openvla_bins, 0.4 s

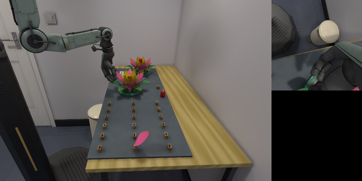R -138 -77 956, 48 88 4, -50 23 84, 20, tips 19 36 148, 31 76 150, 8 76 150, -13 49 80. Base. Camera 509, 0 -88 -47

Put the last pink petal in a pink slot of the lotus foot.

152 156 76 131 192 160 45 128 128 128 128 128 128 128 128 128 128 128 128 128 128 128
